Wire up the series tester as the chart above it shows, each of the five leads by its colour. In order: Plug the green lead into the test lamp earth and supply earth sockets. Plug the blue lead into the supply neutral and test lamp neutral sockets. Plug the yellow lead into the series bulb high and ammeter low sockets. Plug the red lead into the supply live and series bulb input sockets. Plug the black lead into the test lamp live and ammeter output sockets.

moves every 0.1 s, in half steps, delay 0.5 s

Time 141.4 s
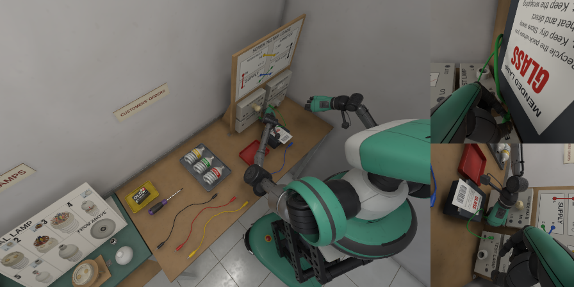C557 R618708439502571570400506497014t515526625i515567625m506543574r490540566l479539559e696718368 L565754457456576548423496436001t517466625i516444625m507455562r490457556l478458551e539711342

Lt500502500i500498500
Lt500502500i500498500
Lt499503499i499495499m500501504r500502504l500502503
Lt499502500r500501504l500501503
Li499497500m500501507r500502507l501502506
L500500500t499500500l501501503
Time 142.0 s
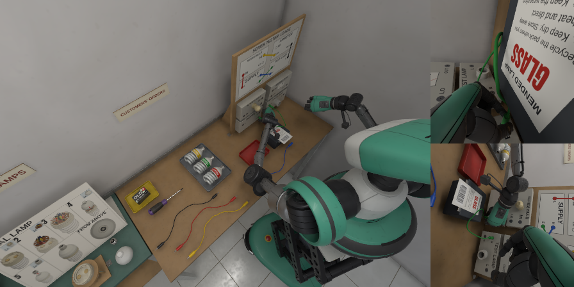C557 R618708439502571570400506497014t515526625i515567625m506543574r490540566l479539559e696718368 L564754458456576548423496436005t517468625i516442626m507455562r490457556l478458551e539711342

L502500498r500500503
L504500496m500500502r500500502l500500502
L507498489498500498500m500500502r500500502
L510494481495500494500m500500502r500500502
L516490472491498493500m499500502r500500502l500500502
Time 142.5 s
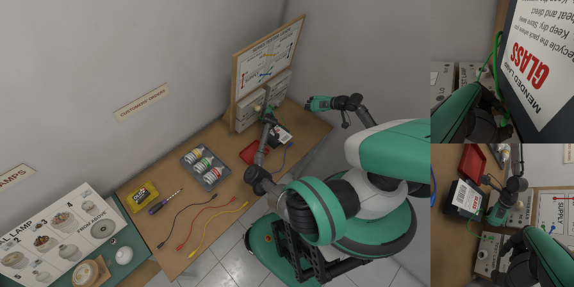C557 R618708439502571570400506497014t515526625i515567625m506543574r490540566l479539559e696718368 L564754458456576548423496436010t516471625i515436625m507457568r490459562l478460555e539711342

L519488466489498491500m499500502
L515490466489498491500l501500501
L503496470491498493500m500499502
L492502479493498495500m500499501
L487508487496500496500
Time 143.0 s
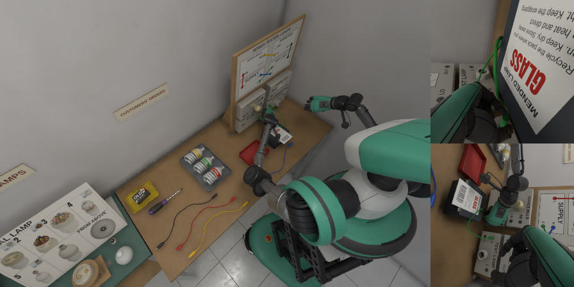C557 R618708439502571570400506497014t515526625i515567625m506543574r490540566l479539559e696718368 L566754455458578546423496436009t516471624i515436626m507457572r490459565l478460558e538713340

L487510493
L492508497
L494504499
hold
L496504500i501504499
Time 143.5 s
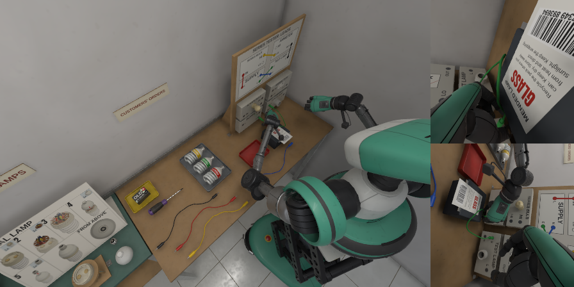C557 R618708439502571570400506497014t515526625i515567625m506543574r490540566l479539559e696718368 L567753448462584540424496435010t516471624i515435626m506456574r490459566l479460559e535714337

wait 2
L494504501i500504499
L490504501i500505499
L488502505
L491502509
L493502513
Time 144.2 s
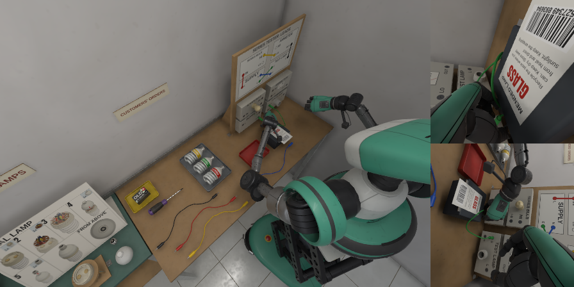C557 R618708439502571570400506497014t515526625i515567625m506543574r490540566l479539559e696718368 L566754448463584540424496436010t516470624i515435626m506456574r490459566l479460559e535714337

L491500515i500504499
L487500515
L483498516i499500500
L481498516i499498501
L481496516i499496501
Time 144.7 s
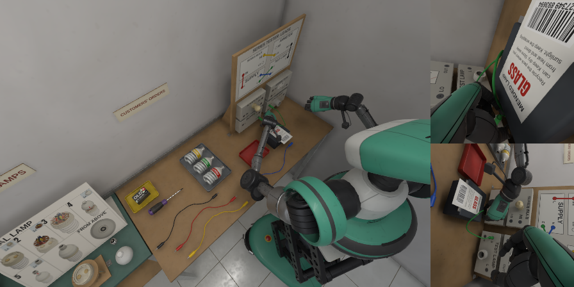C557 R618708439502571570400506497014t515526625i515567625m506543574r490540566l479539559e696718368 L566754449463584539423496436009t516470624i516438625m506456574r490459566l479460559e535714337

L485498513i498496501
Li498496502
L487500509i497495502
L485502507i497494502
L482500506i497494501
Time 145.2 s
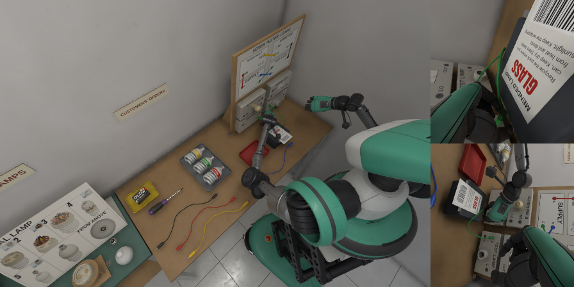C557 R618708439502571570400506497014t515526625i515567625m506543574r490540566l479539559e696718368 L565754451463585539423496436007t516470624i516440624m506456574r490459566l479460559e536712339

L480498506i497493501
L483496508
L487496509i497494501
hold
L487498511
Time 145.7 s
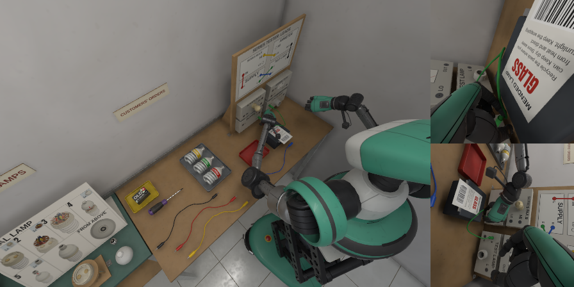C557 R618708439502571570400506497014t515526625i515567625m506543574r490540566l479539559e696718368 L565754450463585539423496436008t516470624i516439625m506456574r490459566l479460559e536712339

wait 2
L494498503t499503500i497490501
L499496494
L501486492i497490501
L503472494t500501500i497492501
L505446488502498502500i498495500
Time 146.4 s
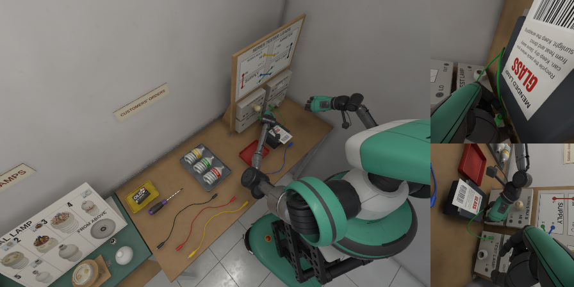C557 R618708439502571570400506497014t515526625i515567625m506543574r490540566l479539559e696718368 L565754450463585539423496436009t516470624i515437625m506456574r490459566l479460559e535712339

L506426473i500503499
L487416449503494506500i501506499
L464418431505492510500i501506499
L446422419507490511500
L442422415507490511500
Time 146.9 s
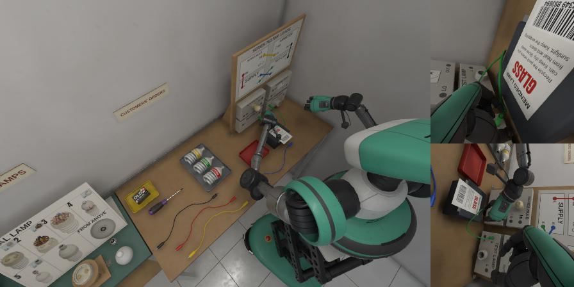C557 R618708440502571570400506497014t515526625i515567625m506543574r490540566l479539559e696718368 L565750449463584539424496435017t515473624i514426627m506456574r490459566l479460559e534713338

L442422413507488513500
L444424413507488513500
L442424415507488513500
L445428421507490511500
L456442438505492510500
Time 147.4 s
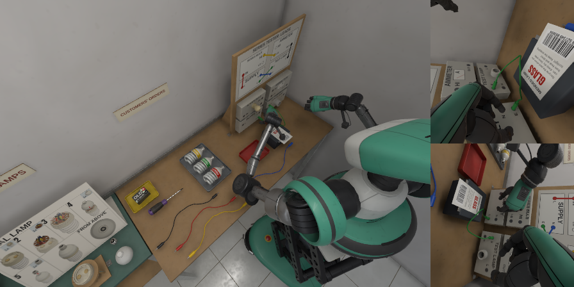C557 R618708439502571570400506497014t515526625i515567625m506543574r490540566l479539559e696718368 L558730434455580541428495431015t515474624i515432625m506456574r490459566l479460559e522713327

L470462457503494506500
L486480477
hold
hold
hold
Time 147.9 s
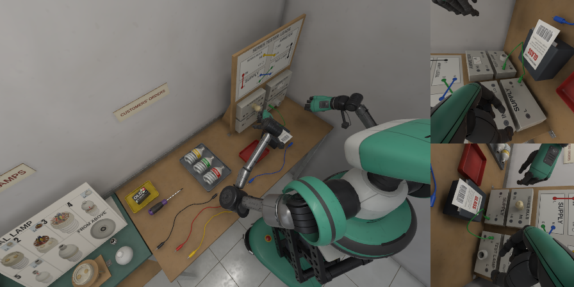C557 R618708439502571570400506497014t515526625i515567625m506543574r490540566l479539559e696718368 L544712414444571542435493425015t515474624i515432625m506456574r490459566l479460559e509709314

hold
B497499501
B487497506
L500498498500500502500 B472495513
B456492520
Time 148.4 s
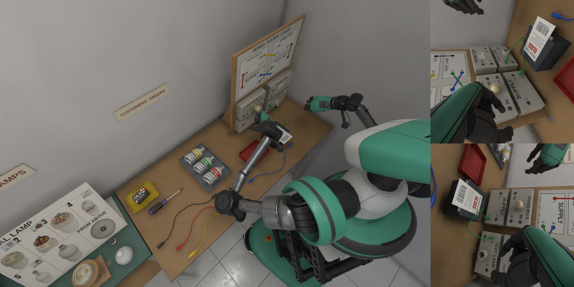C557 R618708439502571570400506497014t515526625i515567625m506543574r490540566l479539559e696718368 L541708409442570541436492423015t515474624i515432625m506456574r490459566l479460559e508707313

B445489524
B438487527
B437487528
B439487528
B447489525
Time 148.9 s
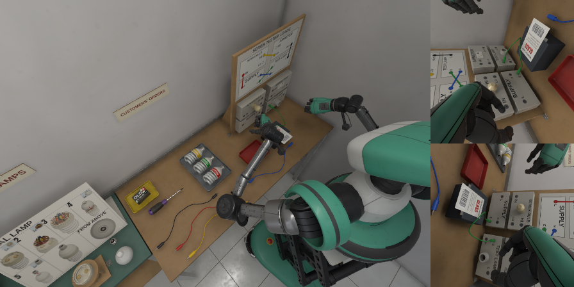C557 R618709433500572570400506494014t515526625i515567625m506543574r490540566l479539559e699718362 L542709400440570539439491421015t515474624i515432625m506456574r490459566l479460559e512707301

B457491520
L498502504 B471494513
B486497507
hold
hold
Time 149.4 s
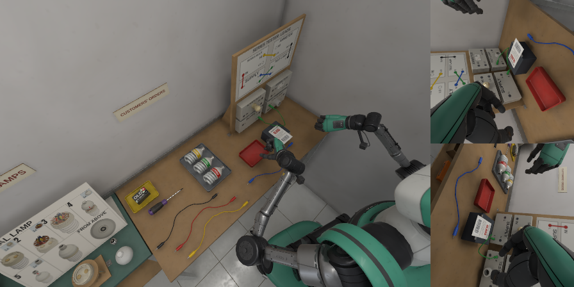C557 R624708405493571570401506485014t515526625i515567625m506543574r490540566l479539559e710718344 L551708365437570534446492416015t515474624i515432625m506456574r490459566l479460559e530707266

hold
hold
hold
hold
hold
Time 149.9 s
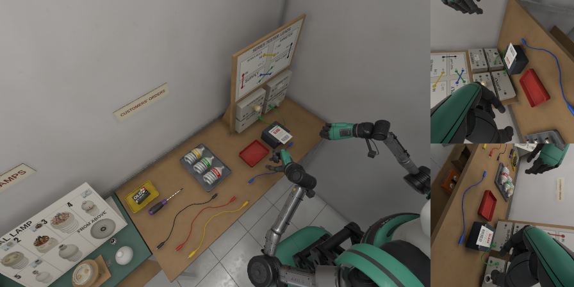C557 R625708399492571570402506483014t515526625i515567625m506543574r490540566l479539559e713718340 L553708358436570532449491415015t515474624i515432625m506456574r490459566l479460559e535707257

hold
hold
hold
L498510500502492500500
L494524503504480500500
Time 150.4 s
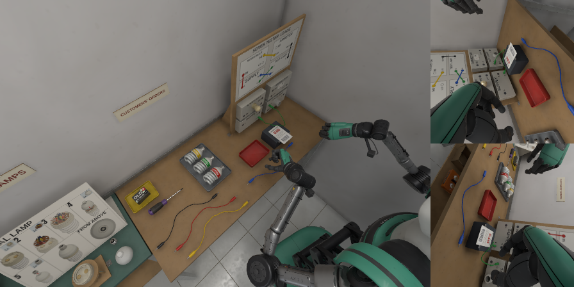C557 R625708398492571570402506483014t515526625i515567625m506543574r490540566l479539559e713718339 L553708357436570532449492415015t515474624i515432625m506456574r490459566l479460559e535707257

L489548507506464501500
L485564511508450501500
L483576514508442501500
L481578512510438503500
L479578512510438503500
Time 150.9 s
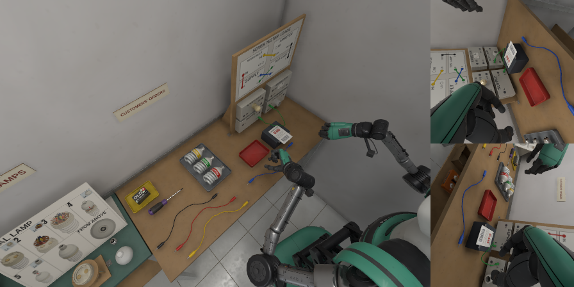C557 R625708398492571570402506483014t515526625i515567625m506543574r490540566l479539559e713718340 L552710358434569529454493412015t515474624i515432625m506456574r490459566l479460559e536709257

L479578512510438503500
L477578514510438503500
L477578514510438503500
L475576512510440501500
L477574512510444501500
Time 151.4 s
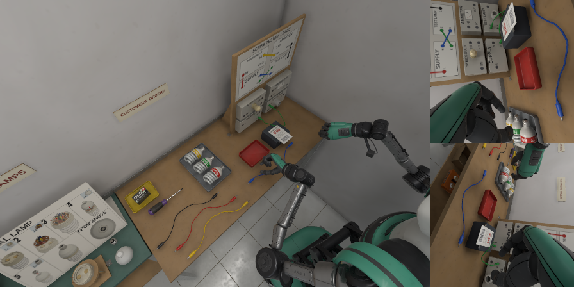C557 R625708399492571570402506483014t515526625i515567625m506543574r490540566l479539559e713718340 L548728359426567500500499400015t515474624i515432625m506456574r490459566l479460559e547718263

L483558508508456501500
L488538505506468501500
L494518503504484502500
hold
hold
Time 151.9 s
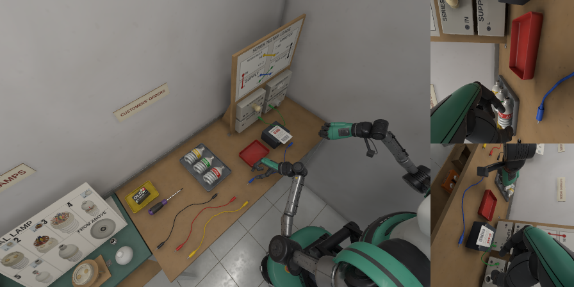C557 R625708399492571570402506483014t515526625i515567625m506543574r490540566l479539559e713718340 L542747361434568468549507413015t515474624i515432625m506456574r490459566l479460559e561722274

hold
L500508500
L500520500500498500500
L502536498
L504546498500498500500e506502501
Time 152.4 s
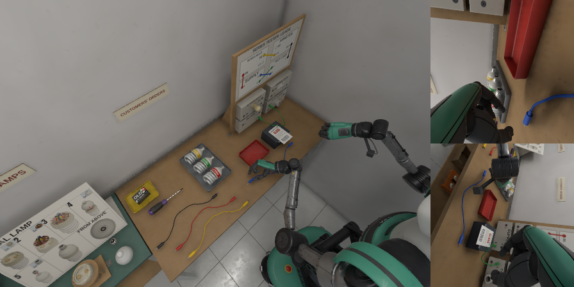C557 R625708399492571570402506483014t515526625i515567625m506543574r490540566l479539559e713718340 L541752361438568461561510421015t515474624i515432625m506456574r490459566l479460559e565722279

L504544500
L500534500
L500522500
L500514500
hold
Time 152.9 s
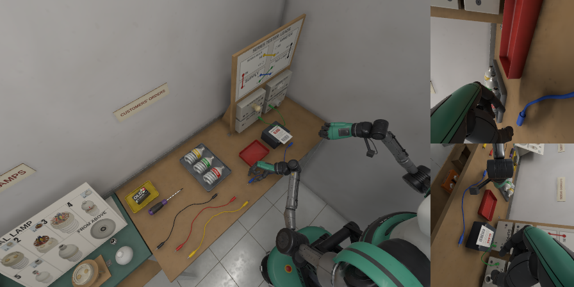C557 R625708399492571570402506483014t515526625i515567625m506543574r490540566l479539559e713718340 L541759361438568460562510422015t515474624i515432625m506456574r490459566l479460559e566723278

hold
Lt505501501
L498504498
Lt506501501
Rt500496500i500504500 Lt504496500i500504500
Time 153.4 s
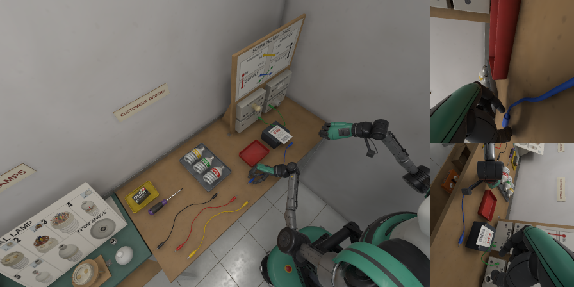C557 R625708398492571570402506483014t515526625i515567625m506543574r490540566l479539559e713718340 L542764361438568460562510422014t511473624i515432625m506456574r490459566l479460559e568723279

L496506498t504495500
L494508499500498500500i500505500
Lt504495500i500505500
Lt505494500i501505500
Li501505500
Lt505494500i501506500
Lt504494500
Lt504494500i501507500
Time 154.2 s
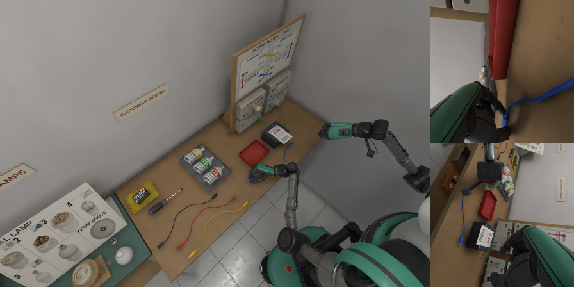C557 R625708398492571570402506483020t515522625i515571625m506543574r490540566l479539559e713718339 L542764361439568459563510423009t510470624i515437625m506456574r490459566l479460559e568723279

Lt504497500i501504499
Lt504492498i501509497m500500499r500500499l500500499
Lt505487495i503514494m500500497r500500497l500500497
Lt505484494i503517493
Lt505486495m500500497r500500497l501500497
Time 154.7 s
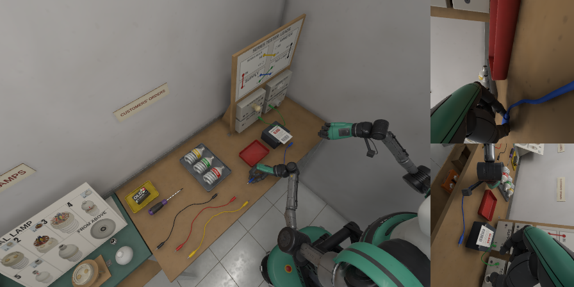C557 R625708398492571570402506483020t515522625i515571625m506543574r490540566l479539559e713718340 L541764362438568459562510423002t511466625i516441627m506456574r490459566l479460559e568723279

R496500500498502500500 L500498496t504485496i503518494m500500497r500500497
R492502501492504503500 L500482496m500500497r500500497l501499498
R482506504484506505500 L504452502498504500500t504485495i503517494m500500497r500500497l500500498
R472510505475510508500 L513414511499512506500t503488497i501511496m500500497r500500497l500500498
R465514507465516511500 L528388522499526512500t503492498i501508498m500500497l500500498
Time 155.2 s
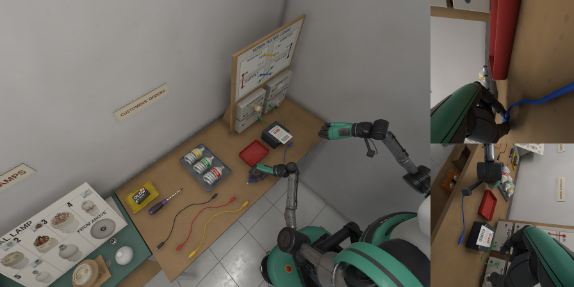C557 R625708398492571570402506483020t515522625i515571625m506543574r490540566l479539559e713718340 L541764362438568460562511423000t512464624i516442626m506456571r490459563l479460556e568723279

R461518508461518512500 L541376530498540518500i501508497m500500497r500499498l500499499
R459518508459518512500 L550372538496548522500t502489497i501509497l500499499e467478509
R459518508459518512500 L554370541496550524500t502488496i501511496m500499498e467472517
R459518508459518514500 L554370541496548524500t502486496i502512496r499499499l500499499e472468525
R459520508459518514500 L556370543496546522500t502485495i502514495e481466530
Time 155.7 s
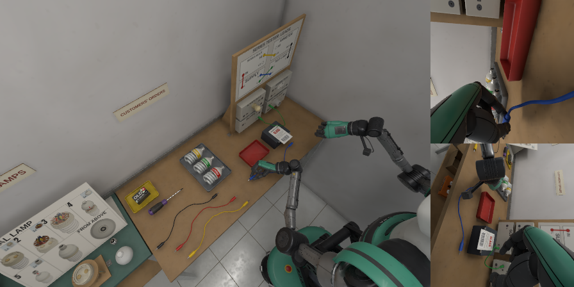C557 R620710399492581558401498490020t515522625i515571625m506543574r490540566l479539559e706718342 L544749364433565465555512417001t512466625i516443626m506456566r490460559l479460553e565722279

R461520508459518514500 L556372543496542520500t503484494i503515494m500500499r500499499e485462537
R461520510461518512500 L556372543498540518500t503483494i503516494r500499499e490458541
R461520510461518512500 L554374543498540518500t503484495
R459520508459518514500 L554372543498540518500
R461522508459518514500 L542378538497536516500r500499499
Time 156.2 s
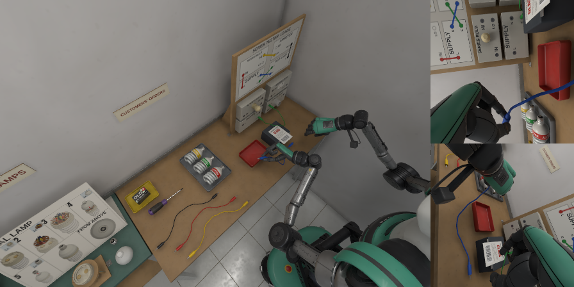C557 R609716400490596527401487508020t515522625i515571625m506543574r490540566l479539559e692719344 L556717375413549495514516402001t512465625i516443626m506455564r490458557l478458552e558715284

R461522508461518512500e472492505 L527386530499532514500
R461522508461518512500e481488510 L506402522499526510500
R461522508461520512500e489486515 L491418515499518508500
R461524508459520514500e489486511 L483432510499514506500
R461524508459518514500e491486513 L480440506501512506500
